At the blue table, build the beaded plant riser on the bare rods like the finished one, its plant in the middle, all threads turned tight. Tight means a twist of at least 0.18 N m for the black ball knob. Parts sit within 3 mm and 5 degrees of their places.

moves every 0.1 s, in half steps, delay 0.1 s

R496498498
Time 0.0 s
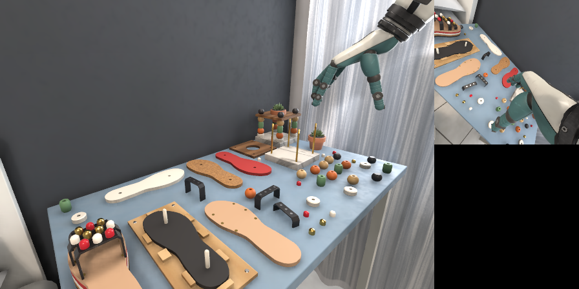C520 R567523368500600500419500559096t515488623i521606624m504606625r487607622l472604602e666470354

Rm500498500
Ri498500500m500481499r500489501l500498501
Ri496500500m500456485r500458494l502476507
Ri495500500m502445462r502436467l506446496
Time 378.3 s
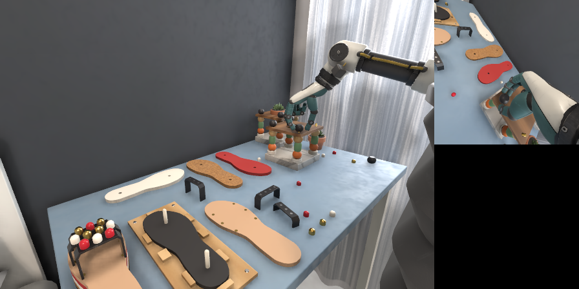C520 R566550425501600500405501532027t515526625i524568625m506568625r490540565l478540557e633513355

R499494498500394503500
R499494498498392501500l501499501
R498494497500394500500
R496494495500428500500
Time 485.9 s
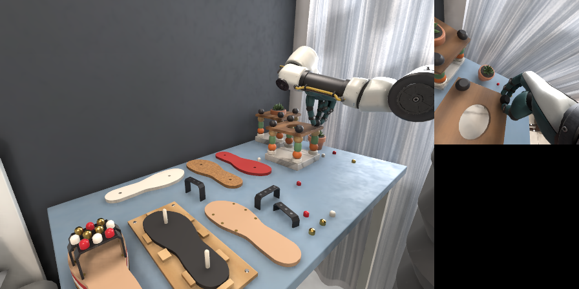C520 R585551443500600500588500548017t509530623i524561625m506565625r490543556l478542551e601518362

R504498495500404500500t499495500i500504500m500505500
R502496496501406502500t502494500i500507500m500506500r500498503l501498502
R499494496501438502500t505495500i500507500m500503500l500499502
Rt506498501i500504501r500498507l501498506
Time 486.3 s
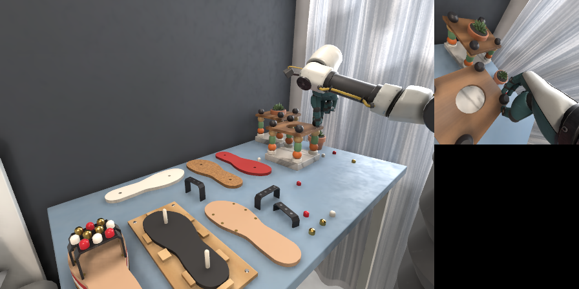C520 R586551442500600500544500590029t509524623i524567625m506570625r490542557l479541552e615525355

Rr500500504l500499504
Rr500500503
Rr500500502l500500502
Rr500500502
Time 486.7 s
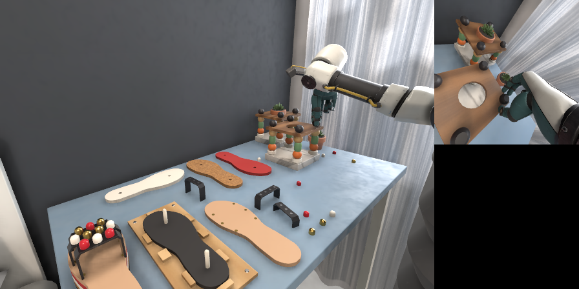C520 R585551442500600500539500592032t514523624i524570626m506570625r490541562l478540557e618525354

Rr500500502
Rr500500502l500500502
hold
Rt501505500i500494500m500496500r500499502
R499498498r500499501l501500500
Rt501505500i500493499m500496500
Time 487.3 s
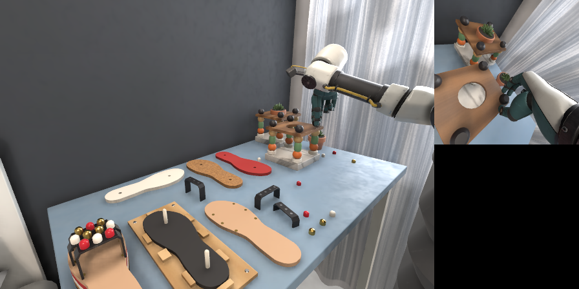C520 R585551442500600500539500592027t515526624i524567626m506568625r490540566l478539560e618525354

Rt500504500i500493499m500496500
Rt500499500i500498500m500496500
Ri499499500m500495500
Rt501507498i499496499m500498499
Rt502520495i498490497m500494497r500500498l500500498
Rt503528490i498485495m500489494r500500497
Rt502522493i498488496m500490496r500500497l501500497
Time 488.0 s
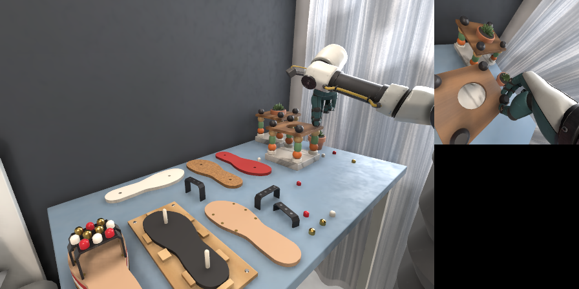C520 R585551442500600500539500592020t515528624i524563626m506564625r490540566l479539559e618525354

Ri498487496r500500497
R500496500r500500497l501500498
Rr500500497l500500498
hold
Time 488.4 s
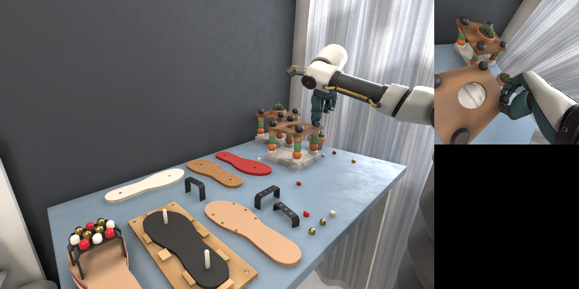C520 R585551442500600500539501592019t515529624i525563626m507563625r490540562l479540556e618525354

Rr500500497l500500498
R499496498502504499500
R499496498502526499500r500501497l500501498
R499496498500552500500
R497496500500566500500
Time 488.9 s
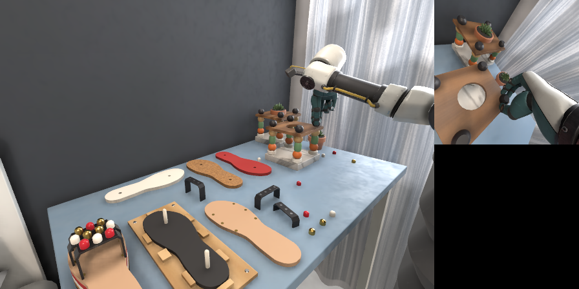C520 R585551442500600500546500589019t514529624i525562626m507563625r490540558l479540553e616525354

R499496498500568500500t505523492m499488495r499501499l500501499
R499496498502568499500t508526491i497488496m499486494
R500496497500564497500t511528489i497487495m498484493r500501499l500501499
R500496497499542498500t513529489m499483493r500502499
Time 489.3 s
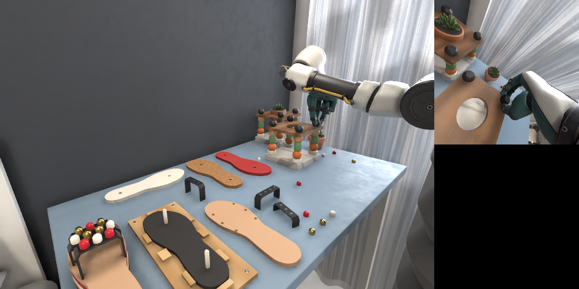C520 R585551443500600500578500563017t509531623i525560625m507565625r490541557l478541552e604520359

R502496496t515529489m499483492
Rt516528489m499482492
Rt517529489
hold
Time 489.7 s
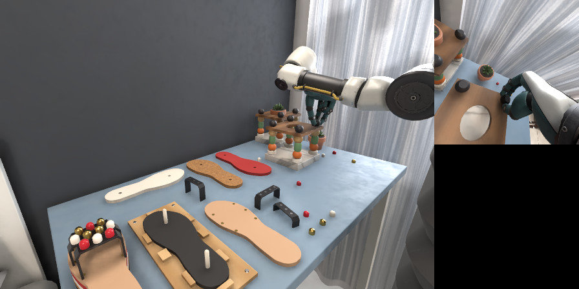C520 R585551443500600500590500543015t507532623i525558625m507565625r490543556l478542551e601517362

Rt518529488i496488495
hold
Rt509515496i498494498m500491497
R502496496t499500500i501500500m500499500
R502494496t499498500i501502500m500502500
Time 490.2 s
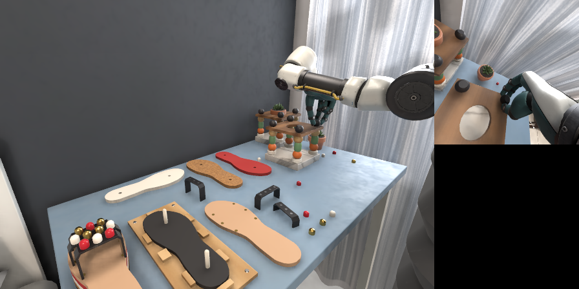C520 R585551443500600500590500543016t509531624i525559625m505564626r490543556l478542551e601517362

Rt500496500i500504500m500504500
R500486497t502491500i501512500m500511500r500499502l500499501
R500470500t505477500i500524500m500521500r500497503l500500503
R505462511501496502500t505470500i499534499m500529499r500498506l500499504
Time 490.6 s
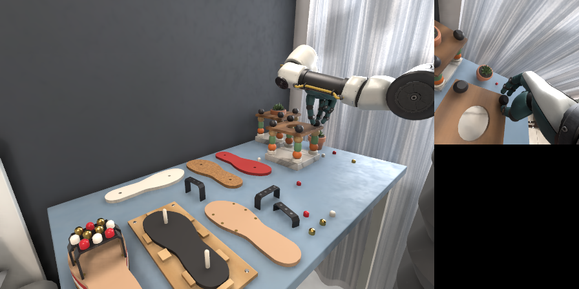C520 R585549443500600500591500542031t509524624i526567625m505572626r490542557l478541552e601517363

R513466528501490502500t504474500i498526500m501524499r500499504l501497504
R524478550500482500500i498515500r500500503l501498505
R535490571500476500500t502494500i499506500r500500502
R542506581500472500500i499502500r500500502
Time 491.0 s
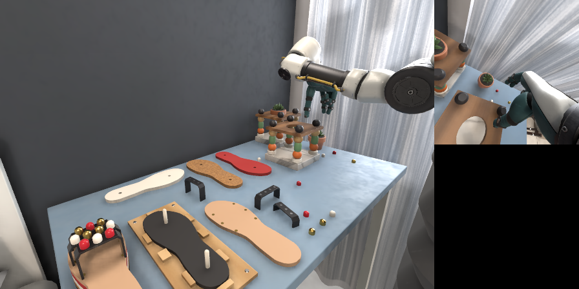C520 R588544448500600500588500548088t514495624i525598625m506599625r490540562l478539556e603515367

R541526579502472499500r500500502l500500502
R535548568503476500500r500500502
R530562558503480500500r500500502
R521562539501486502500r500500502
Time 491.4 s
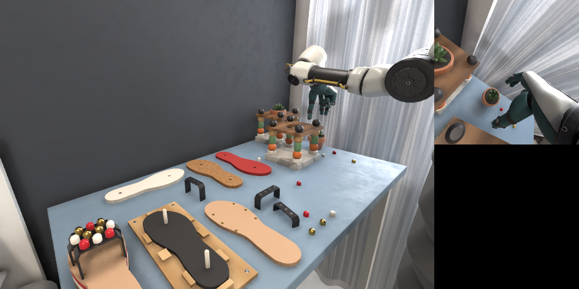C520 R596550465500600499577500564091t515493624i524600625m506600625r490540564l478539559e608510375

R510550520503492500500
R502532506503496500500
hold
hold
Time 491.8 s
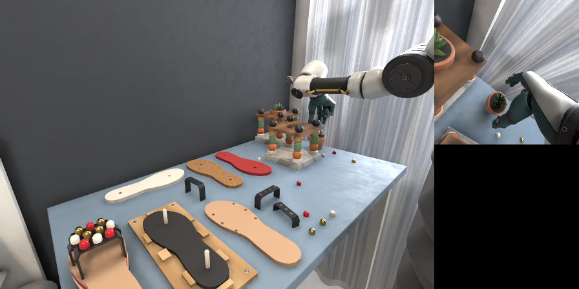C520 R598561471500600500572500569091t515493624i524600625m506600625r490540566l478539560e607508377

hold
hold
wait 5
R504508495t500505500i500495500m500495500
R506522495m500494500
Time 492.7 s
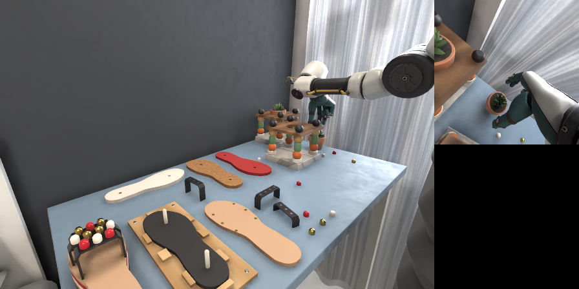C520 R598561471500600500572500569091t515494624i524600625m506600625r490540566l478539560e607508377

R508534494t500505500i500495500
R509538496t500505500i500495500m500495500
R508536494t500505500i500495500m500495500
R504530495500500500500t500505500i500495500m500495500
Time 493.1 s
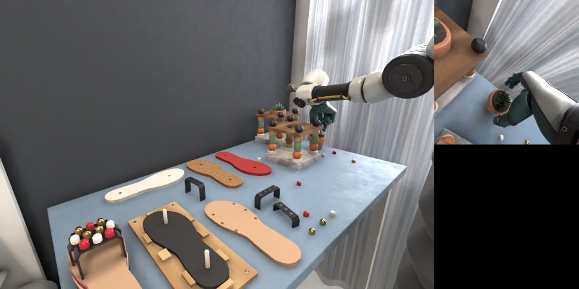C520 R600569471500600500572500569077t515501624i523592625m506592625r490540566l478539560e607508377

R502524496t500505500i500495500m500495500
R500518497t500505500i500495500m500495500
R500508497t500505500i500495500m500495500
Rt500504500i500495500m500495500
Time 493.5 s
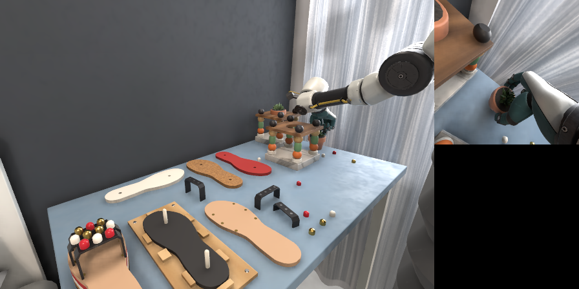C520 R600574470500600500572500569066t515506624i523587625m506587625r490540566l478539560e605507377

Rt500499500i500495500m500495500
Rt500504500i500498500m500499500
Rt500512500i500496500m500497500r500500497l501500498
Rt501520499i500494500m500495499
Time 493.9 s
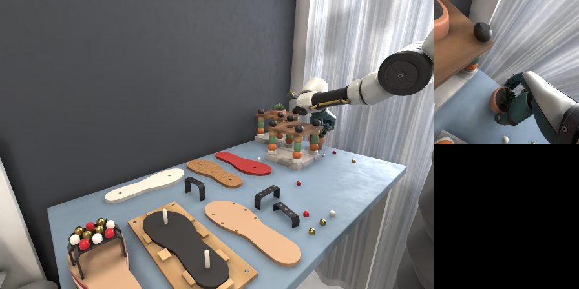C520 R600575471500600500572500569063t515506624i524583625m506583625r490540566l478539560e605507377

Rt501519499m500493499r500500497l501500497
Rt501519498i499491499m500491498r500500497l501500497
Ri499490499r500500497
Rr500500497l501500498
Rm500491499r500500497l500500498
hold
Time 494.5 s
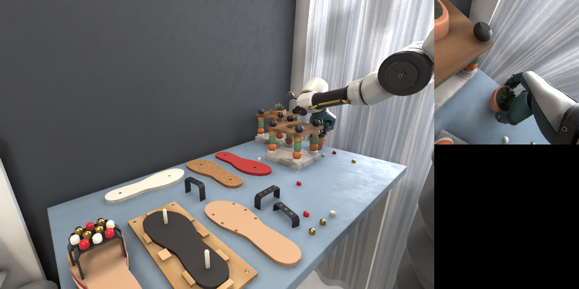C520 R600575471500600500572500569060t515509624i524584625m506584625r490540561l479539555e605507377

R502494496r500501497l500500498
hold
hold
Rr499501499l500501499
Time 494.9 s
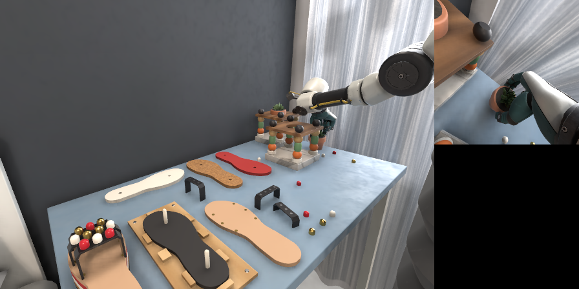C520 R601575470500600500572500569060t515509624i524584625m506584625r490541558l479539553e606507377

hold
R500486497
R499470496r500501499l500501499
R495444494
R486420488
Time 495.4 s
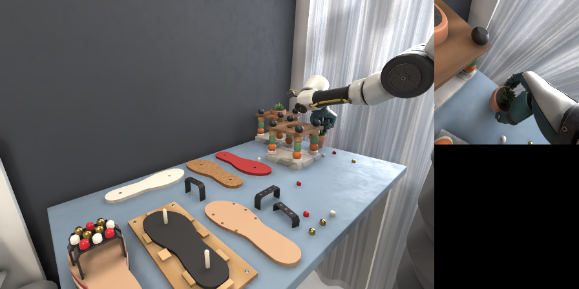C520 R601573470500600500572500569060t515509624i524584625m506584625r490541557l478540552e607508377

R476402480500502500500
R467396472
R461396467
R457400465500502500500
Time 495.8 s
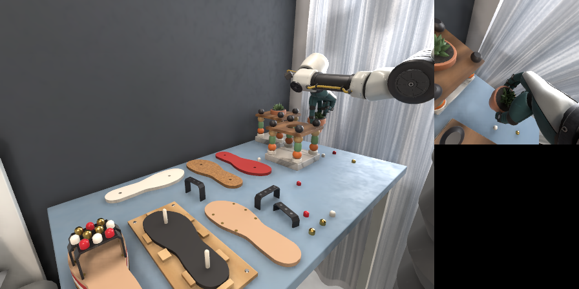C520 R597555467500600500573500568060t515509624i524584625m506584625r490542556l478541551e609511374

R452414461500504500500
R441434454
R432460444499504498500
R423484435499506498500
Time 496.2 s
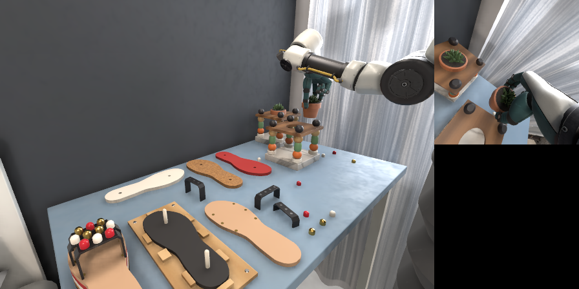C520 R585538458500600501574500567060t515509624i524584625m506584625r490542556l478541551e603511372

R420498435
R429504443500504500500
R451508459
R472512476
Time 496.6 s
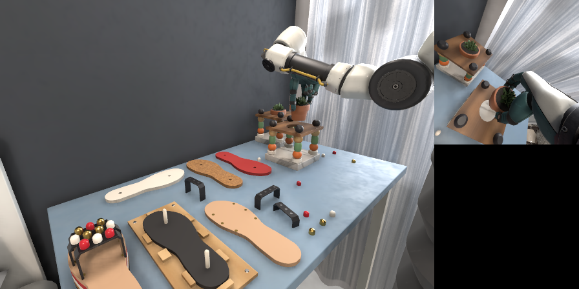C520 R570538446501600500577499564060t515509624i524584625m506584625r490542556l478541551e592513364

R489512488
hold
R499498496t502518498r500501500l500501500
hold
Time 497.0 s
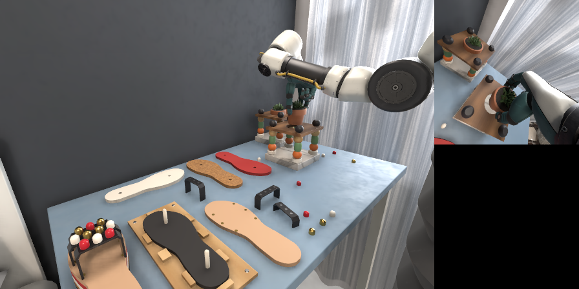C520 R568540444501600500577500564060t515509624i524584625m506584625r490542556l478541551e590513361

hold
R500496497500502500500
hold
hold
hold
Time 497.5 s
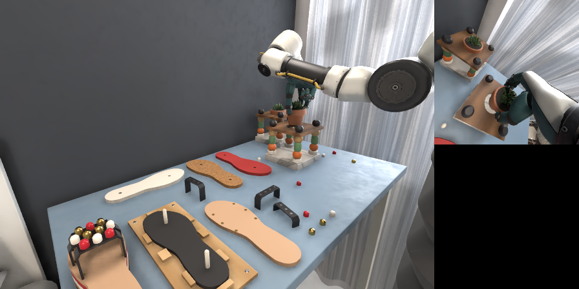C520 R568541444500600500577500564060t516509624i524584625m506584625r490543556l478542551e589513361

hold
R499506498
R497518500
R497532500
R497536500
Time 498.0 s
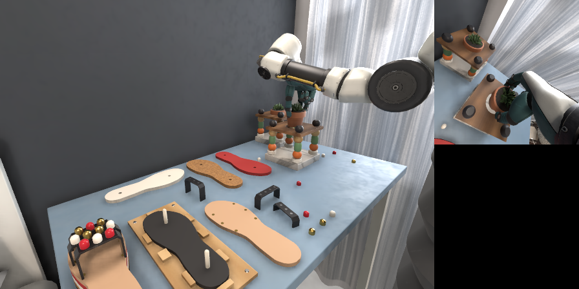C520 R568543444501600500577500564060t516509624i524584625m506584625r490543556l478542551e590513361

R499532498
R500524497
R500516497
R500510497
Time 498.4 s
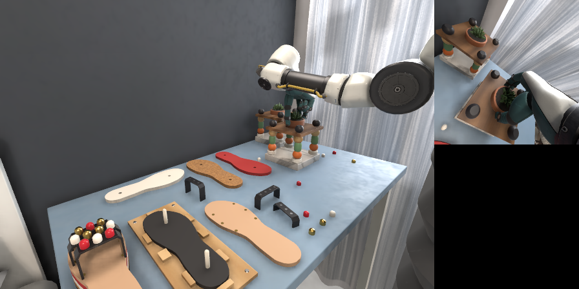C520 R567551444501600500577500564060t516509624i524584625m506584625r490543556l478542551e590514360

R500502497
hold
R499496498
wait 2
Rt500509500i499495500m500495499
R500494497t501500500i500499500m500499500
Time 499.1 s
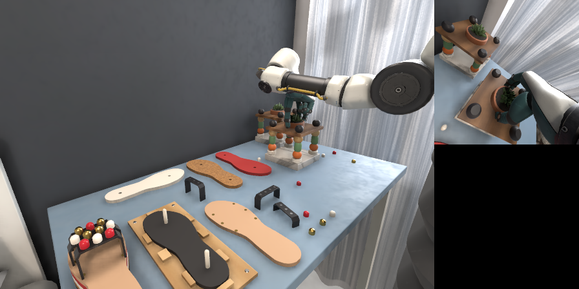C520 R567552444501600500577500564060t516509624i524584625m506584625r490543556l478542551e590514360

Rt500498500i500502500m500502500
R500490497t500496500i500504500m500505500
R500474497t500491500i500511500m500511500r500499502l500499501
R500456497t499490500i500511500m500511500r500499504l501498505
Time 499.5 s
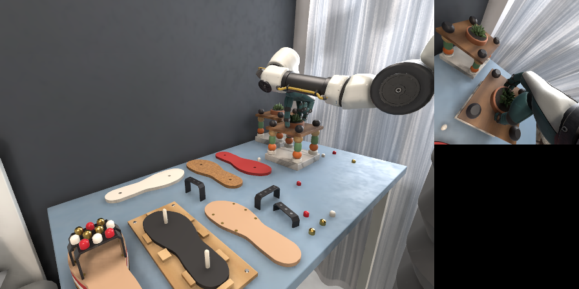C520 R567551444500600500577500564067t516505624i524587625m506587625r490543556l478542551e590514360

R502436499t499494500i500507500m500507500l500499503
R504424502r500499506l501499505
R518430514r500499505l501499504
R530444525r500499505
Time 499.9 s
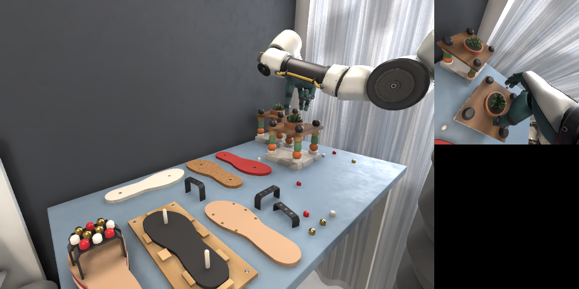C520 R568538445500600500577500564084t515497624i524596625m506596625r490541562l478540556e589513362

R536462528r500500502l500500502
R529472523r500500502l500500501
R517484513
hold
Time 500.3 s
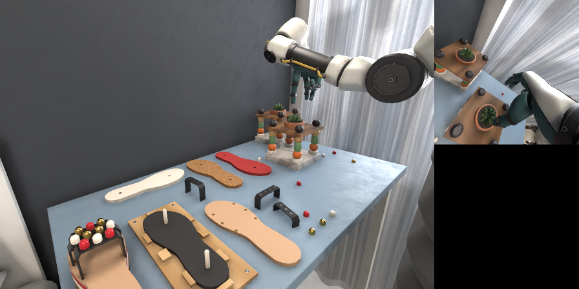C520 R574532451500600500577500564083t515497625i524596625m506596625r490541566l479539559e592510368

hold
hold
hold
hold
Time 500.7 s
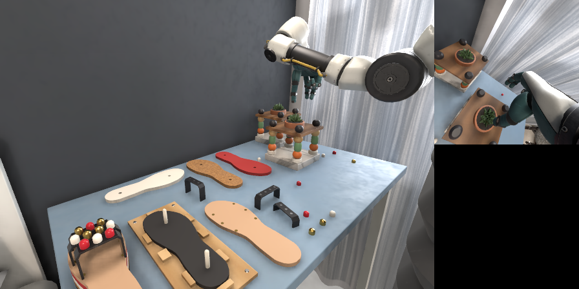C520 R574531451500600500577500564083t515497625i524596625m506596625r490541566l479539559e593509369

hold
hold
hold
hold
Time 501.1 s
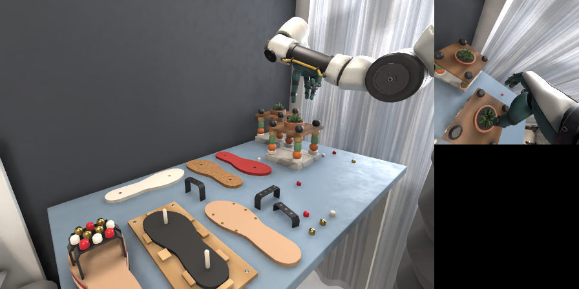C520 R575531451500600500577500564083t515497625i524596625m506596625r490541566l479539559e593509369

hold
hold
hold
hold
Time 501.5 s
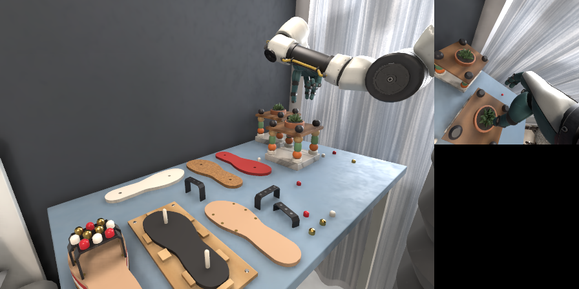C520 R575531451500600500577500564083t515497625i524596625m506596625r490541566l479539559e593509369

done
